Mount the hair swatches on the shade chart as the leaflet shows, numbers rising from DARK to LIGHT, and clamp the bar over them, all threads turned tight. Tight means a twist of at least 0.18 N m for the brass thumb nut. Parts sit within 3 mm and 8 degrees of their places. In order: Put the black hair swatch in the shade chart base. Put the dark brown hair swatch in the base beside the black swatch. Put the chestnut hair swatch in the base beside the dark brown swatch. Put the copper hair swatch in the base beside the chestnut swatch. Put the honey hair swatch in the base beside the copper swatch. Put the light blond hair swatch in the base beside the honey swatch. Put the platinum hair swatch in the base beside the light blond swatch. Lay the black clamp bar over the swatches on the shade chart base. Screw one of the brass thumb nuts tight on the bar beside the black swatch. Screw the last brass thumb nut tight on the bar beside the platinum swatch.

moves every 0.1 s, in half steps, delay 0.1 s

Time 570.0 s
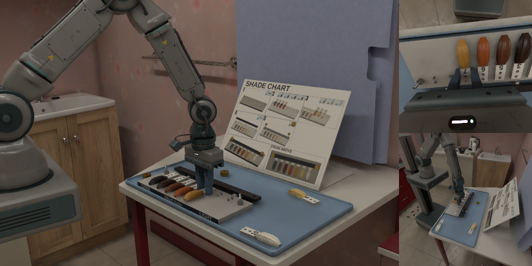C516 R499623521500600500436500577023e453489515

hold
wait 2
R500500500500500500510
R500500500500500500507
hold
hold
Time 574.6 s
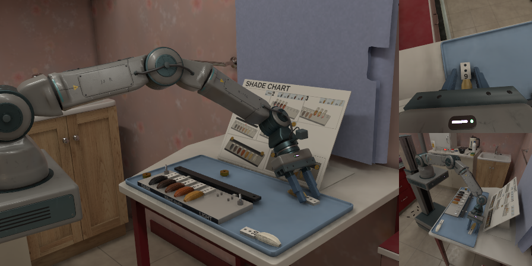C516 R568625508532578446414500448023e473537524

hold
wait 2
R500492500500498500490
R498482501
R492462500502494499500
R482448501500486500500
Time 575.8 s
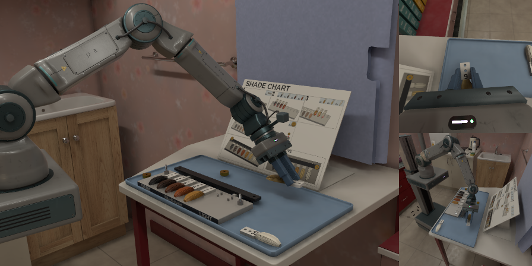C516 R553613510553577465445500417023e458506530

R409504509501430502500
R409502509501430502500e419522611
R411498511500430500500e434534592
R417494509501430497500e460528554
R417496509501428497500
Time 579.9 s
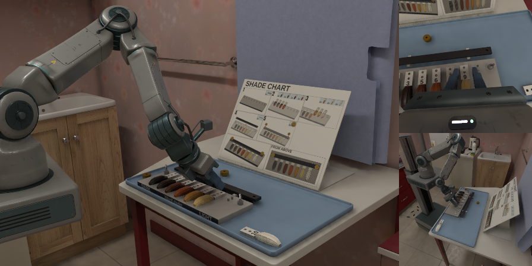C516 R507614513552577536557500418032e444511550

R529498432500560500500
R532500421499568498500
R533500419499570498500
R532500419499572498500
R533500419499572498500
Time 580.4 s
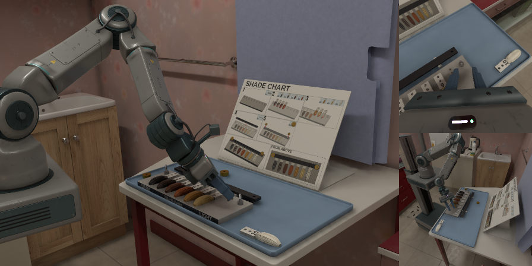C516 R515614494564577502504500400032e444510549

R533500419499572498500
R533500417499572498500
R532502419499572498500
R529506426499566498500
R526514435498558501500
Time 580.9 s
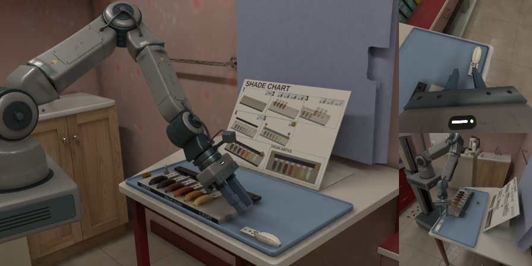C516 R524614473555576465445501417032e450508542

R520516450498544501500
R512516471500526500500
R503512489500510500500
hold
hold
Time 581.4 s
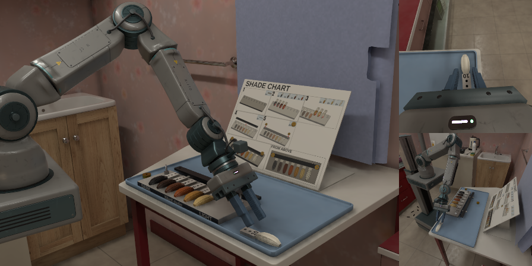C516 R526618466546576453428500430032e456510537

hold
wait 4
R499510503
R497522505
R499532504
R501530502
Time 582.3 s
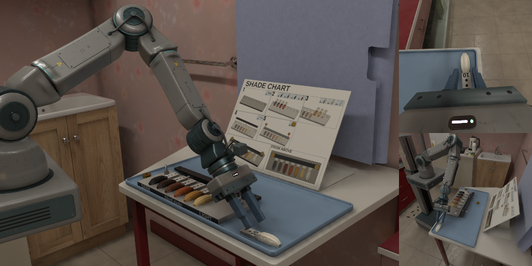C516 R526621467546576453428500430032e456514539

R500524500
R500516500
hold
hold
R500500500
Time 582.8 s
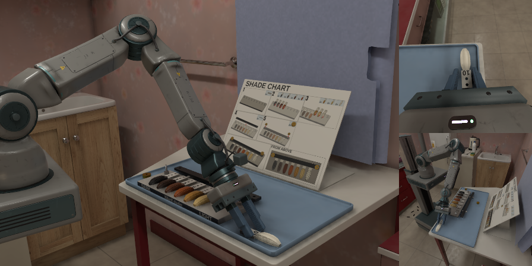C516 R526625467546576453428500430032e457517540

R500500500500500500484
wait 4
R500500500500500500490
hold
hold
R500492500
R498482501500502500500
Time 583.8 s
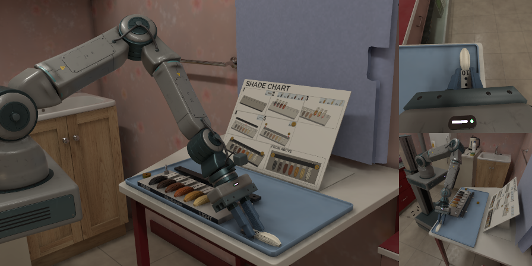C516 R526625467546576453428500430023e457517540

R497462505500506500500
R495446512500514500500
R490438528500534500500
R483444541498552501500
R477464555498566501500
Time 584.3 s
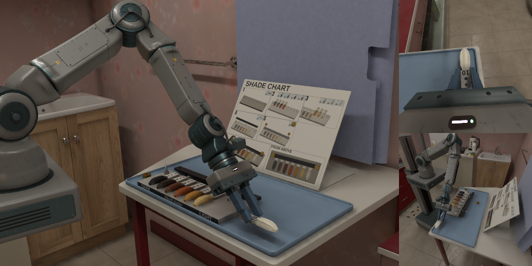C516 R525614471538576447418501443023e452504536

R475484560499572503500
R475496562501576502500
R475500560501576502500e518538511
R475500560501576502500
R473502561499574503500
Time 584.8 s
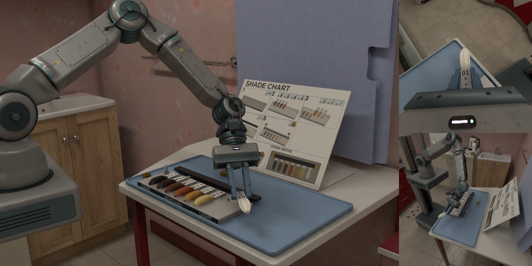C516 R519610485498576435400500503023e454510538

R474502558499576503500
R476502558500574500500
R478504557500572500500
R478508551501566502500
R484522536501550502500
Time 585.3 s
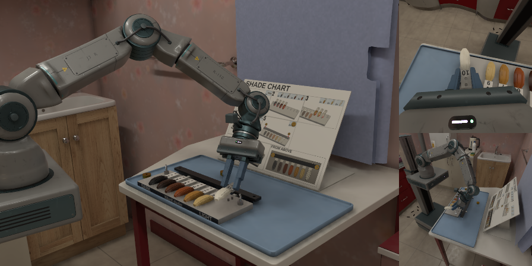C516 R513610501460576449422500562023e462520535

R490534522500530500500
R495534510500514500500
R499522503
R499510498
hold
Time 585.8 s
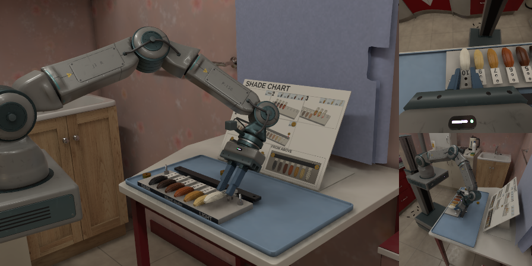C516 R511617505450576458435500576023e465526533

R499500498
hold
hold
hold
hold
R499506496
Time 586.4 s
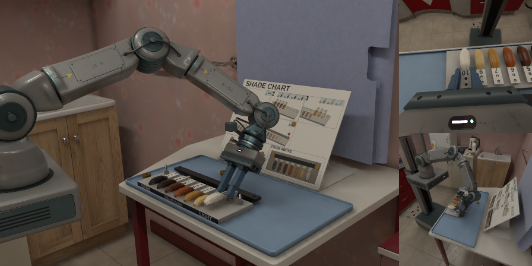C516 R511617505450576458435500576023e465526533

R496514493500498500500
R496518495
R499518498
R500514500
R501516497
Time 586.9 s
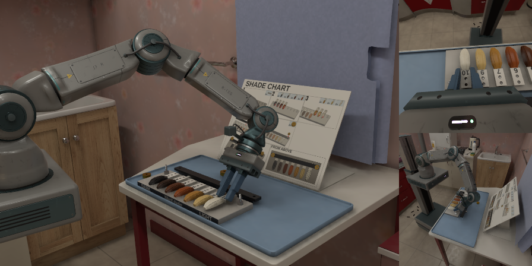C516 R510621504450576458435499576023e466528533

hold
hold
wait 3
R499506498500500500510
R499506498500500500508
hold
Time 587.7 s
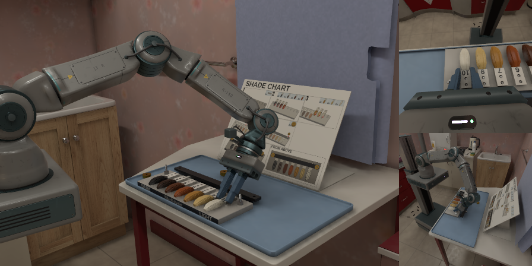C516 R510621504450575457435500576032e466528533

R500504500
R500500500
R499494498
R499480498e494490506
R500462500
R502460506500496500500
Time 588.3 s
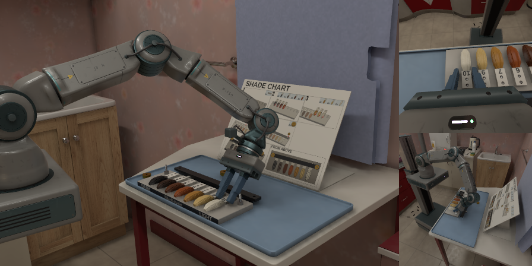C516 R510619503450575457435500576031e465526534

R500472508500488500500
R500484519500472500500
R500488534498454501500
R499488544498438501500
R500490548496430501500
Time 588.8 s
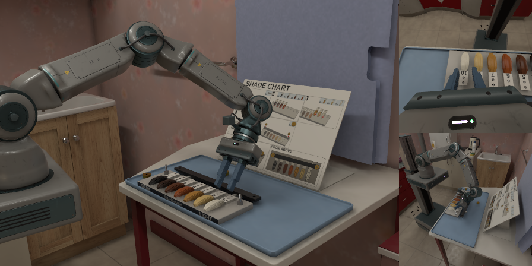C516 R510613508461575446419500558031e457520541

R500488548496426501500
R500488548496426501500
R501488550498426501500e423464549
R501488550497426499500e421464543
R501488550497426499500e423464536
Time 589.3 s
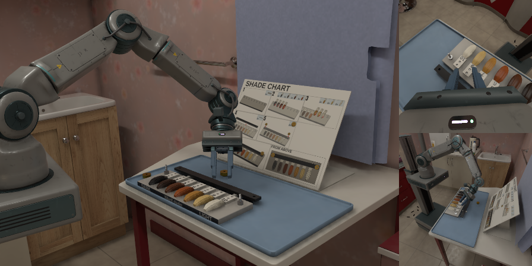C516 R511610521502573432400500497031e439511554

R501488550497426499500e425462527
R502488546497430499500e431466521
R500490542497440497500
R501492531499456498500
R501496518499474498500
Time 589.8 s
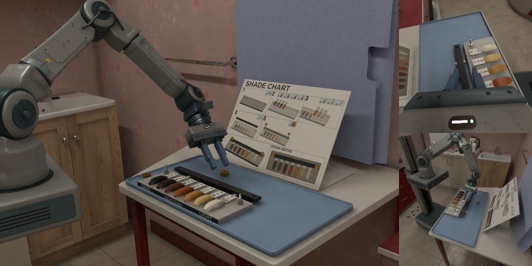C516 R511607534541571443419500442031e423504559

hold
R501502502500498500500
hold
R499500498500500500500
hold
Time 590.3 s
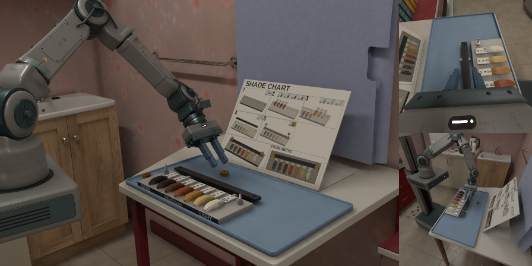C516 R511607535546571446424500435031e422503559

hold
hold
hold
R491520513
R481540527
R478554530
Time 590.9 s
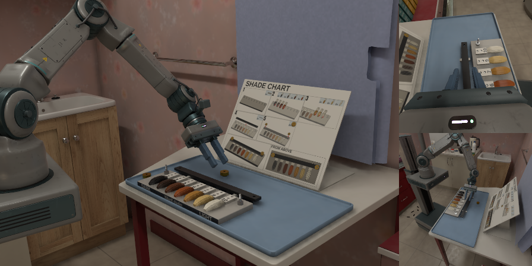C516 R510609537546571446424500435031e421506561

R484552522
R493546511
R497536503
R500524500
R500514500
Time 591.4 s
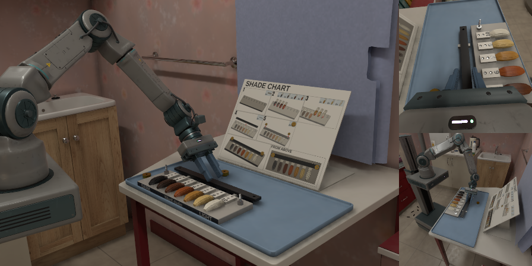C516 R507621541546571446424500435031e421514566

hold
hold
R500500500500500500485
hold
hold
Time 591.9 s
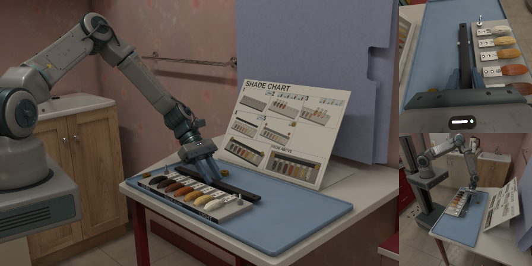C516 R507622541546571446424500435023e422515566

hold
hold
R499500498500500500490
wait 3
R500492500
R500482500
R497460497
R491444490
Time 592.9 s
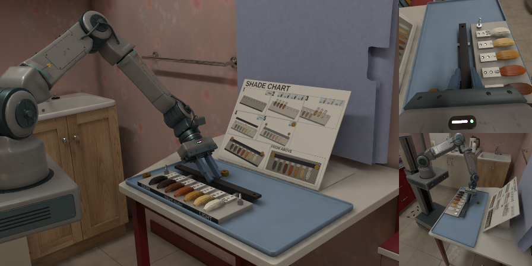C516 R507619540546571446424500435023e421512565

R475436479
R463444468
R457476463
R462506464
R474522477
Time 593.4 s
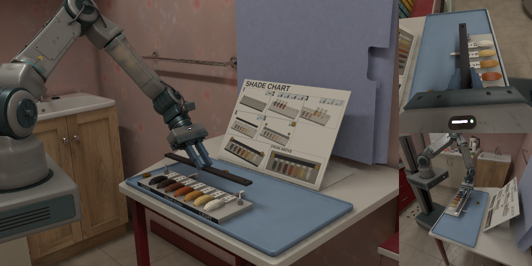C516 R498610533546571446424500435023e413501561

R488518489
R497510497
hold
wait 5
R500502500
R498508501
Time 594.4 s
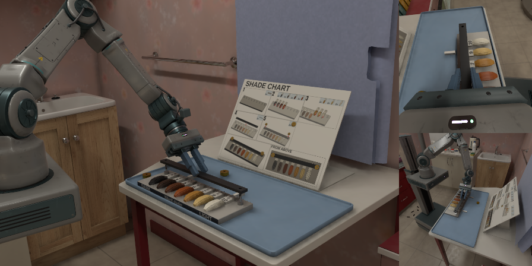C516 R497612532546571446424500435023e413503563

R498514501
R500516500
R500510500
hold
hold
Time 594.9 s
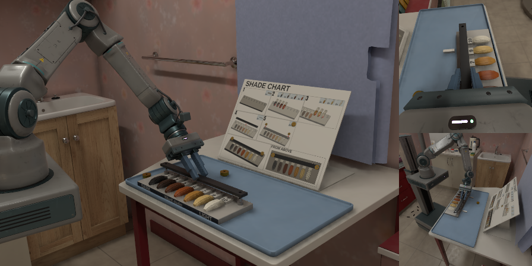C516 R496615532546571446424500435023e414505564

hold
R500506500
R500512500
R500518500
R500516500
R499512498
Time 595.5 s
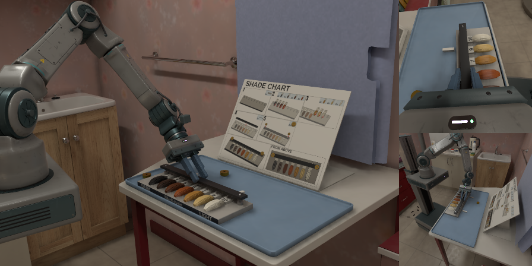C516 R496618532546571446424500435023e414508565

R499508498
hold
R500502500
hold
hold
hold
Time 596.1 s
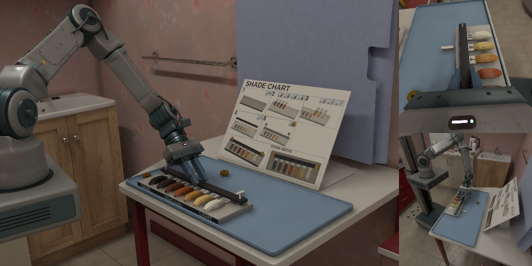C516 R496619532546571446424500435023e414509566

R500500500500500500510
R500500500500500500509
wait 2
R500496500
R500490500e492496500
R500476500
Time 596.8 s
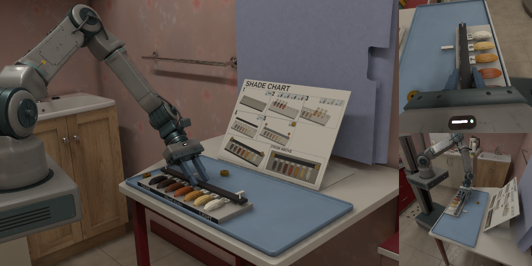C516 R496619532546571446424500435032e414508565

R500460500
R493456504503498501511
R483468512506496506500
R461482531515488514500
R434494552525480526500
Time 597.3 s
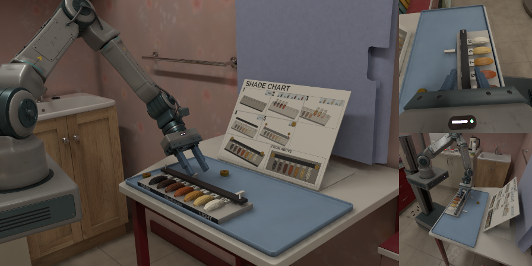C516 R494611533545574449425500434043e411497559

R411498571533474534500
R398500582536470541500
R394504585534468544500
R392508586533468546500
R397518580529470547500
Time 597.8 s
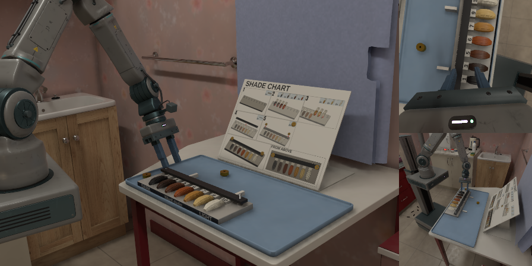C516 R471611552526595482444499417043e418479538

R411532571526474542500
R435538554518482532500
R459530531510490520500
R481518514505496511500
hold
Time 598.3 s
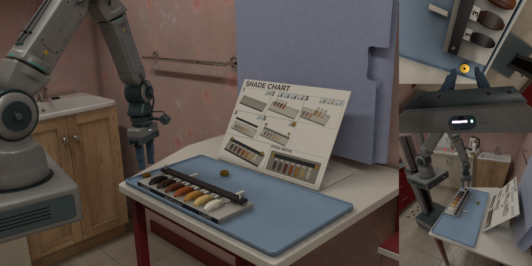C516 R454618565501600499459500409043e431481532

R500502500501500502500
hold
hold
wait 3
R503512501
R505524503
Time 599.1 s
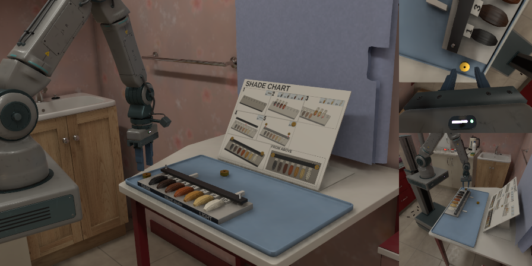C516 R453618566500600500459500409043e432482532

R504532501
R502530499
R500524500
R500516500
R500508500
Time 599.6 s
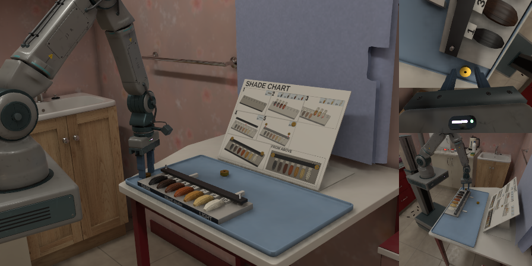C516 R454625566500600500459500409043e435487536

hold
hold
R500500500500502500475
hold
R500500500500500500500
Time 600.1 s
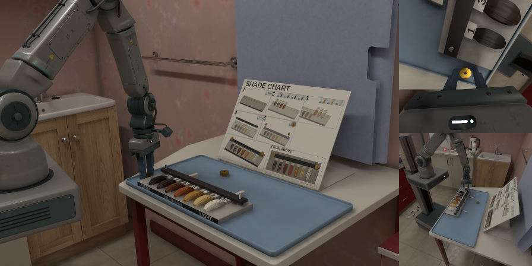C516 R454626566500600500458500409026e435487536

hold
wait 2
R500492500
R500482500e488486495
R500460500500498500500
R502444499500494500500
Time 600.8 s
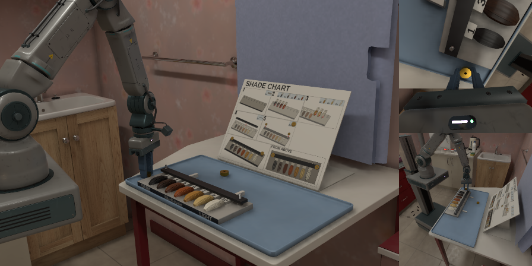C516 R454623566500600500459500409026e433484534

R510436497500476500500
R517442495501454502500
R529462491501430502500
R536482489503410501500
R538494488503400501500
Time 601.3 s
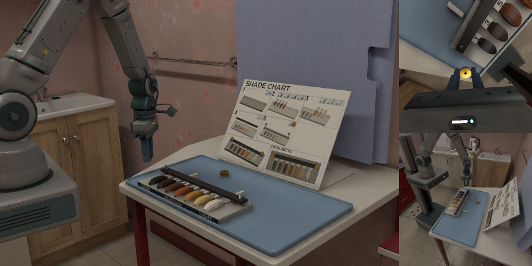C516 R458611564500600500495500400026e435478522

R539498490502400499500
R534500489502410499500e537512470
R529500493502424499500e530512474
R517500495500450500500e519508481
R510500497500474500500e510506491
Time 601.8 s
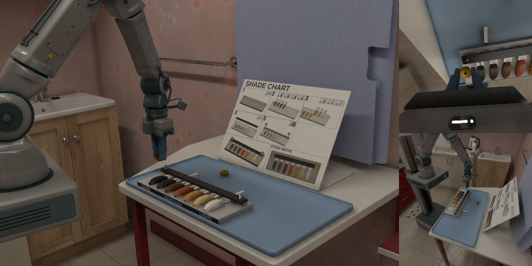C516 R467610562500600500567500425026e444481515

hold
hold
hold
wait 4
R511510507
R519520515
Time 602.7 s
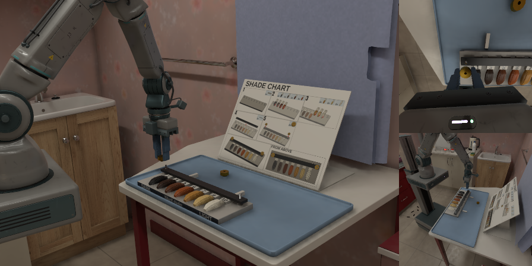C516 R468610562500600500571500430026e445482515

R516522512
R505514503
R497508497
R497510497
R499512498
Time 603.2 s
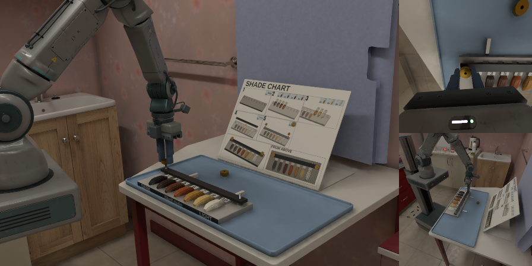C516 R470614563500600500571500430026e447485517

R500512500501500502490
R500510500
R501510502
hold
R500502500
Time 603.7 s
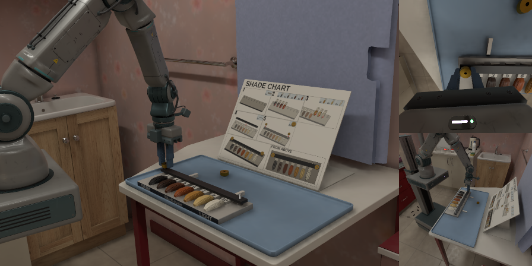C516 R470617563500600500571500430025e449487518

hold
hold
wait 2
R500502500499548498500
R500502500497596499500
R500502500497622499500
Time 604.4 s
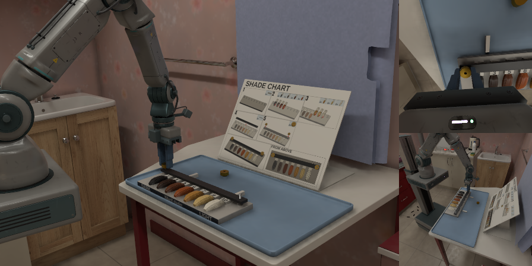C516 R470617563500600500546500411025e447486520

R502502499497626499500
R502504499497626499500e465494542
R502504499496626499500
R502504499496624501500
R502504499496624501500
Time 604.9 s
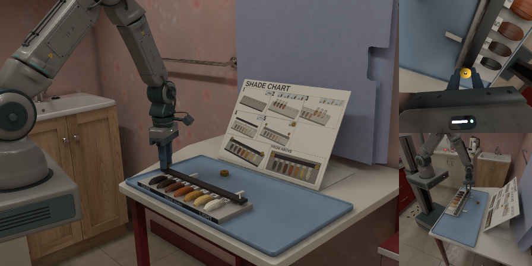C516 R470617563500600500443500418025e439484529

R502504499497626499500
R502504499496626499500e463504543
R502504499496626499500
R502504499497624499500
R502504499497626499500
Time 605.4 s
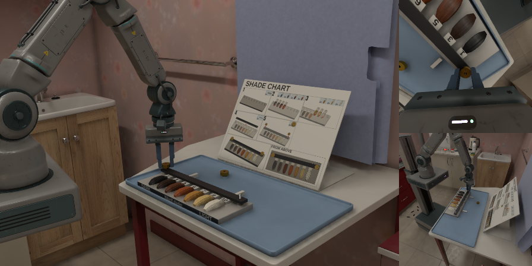C516 R470617563500600500401500513025e430485537

R501504497497626499500
R501504497497626499500e462512541
R501504497497624499500
R501504497498624501500
R502504499498626501500
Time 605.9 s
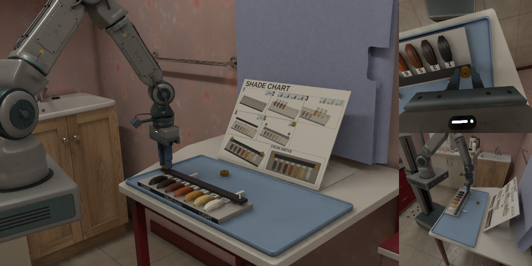C516 R470617563500600501465499594025e422487546

R504504499496626501500
R504504499496626499500e459528544
R504504499496626499500
R504504499497624499500
R504504499497624499500e462530541
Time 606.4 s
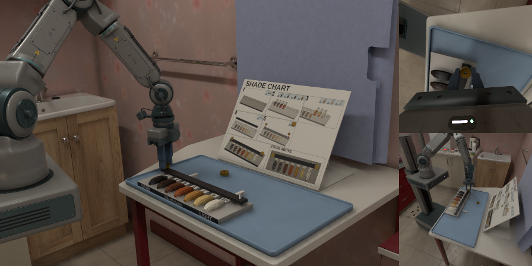C516 R469617563499600500567500574025e413492555

R504504499497626499500
R504504499497626499500
R504504499497626499500
R504504499498624501500e467540535
R506504500498624501500
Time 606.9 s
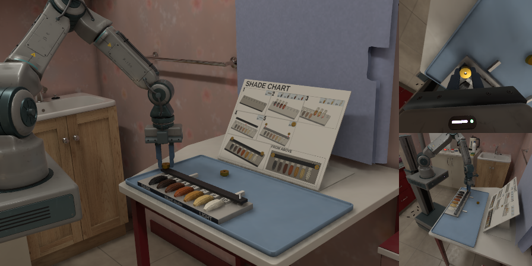C516 R469617563500600501597501474025e404500563

R506504500498626501500
R506504500497626499500
R506504500497626499500e474538525
R506504500497618499500
R506504500497576499500
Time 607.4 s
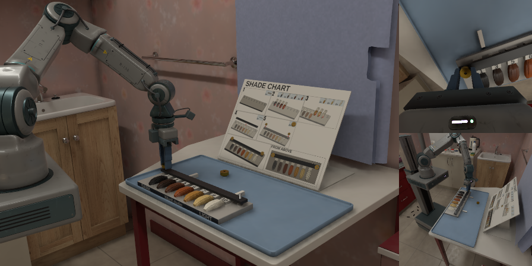C516 R469617563499600500523501403025e398508569

R506504500499532498500
hold
hold
R506504500499500498511
hold
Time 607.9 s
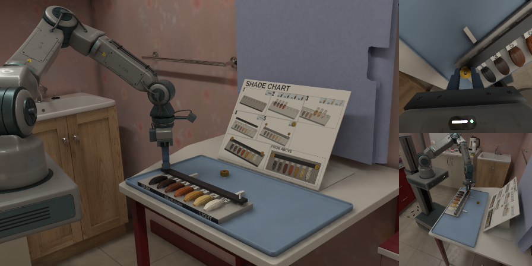C516 R470617563500600500509500400033e397509569

hold
hold
R500498500500490500500
R500500500500450500500e506488494
R500500500500406500500
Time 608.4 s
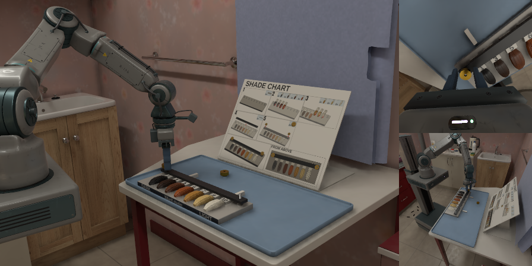C516 R470618563500600500522500402036e398508569

R497500499502380499500e519472481
R500498500502374499500
R500500500500374500500
R500500500501374502500
R499500498501374502500e530470474
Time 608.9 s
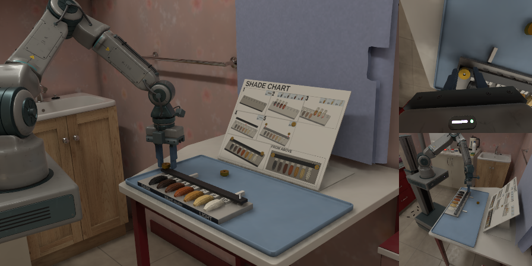C516 R470618563500600500596500473036e404500564

R500498500502374499500
R498500501502374499500
R498500501503374501500
R499500498501376502500
R500498500500376500500e530478470
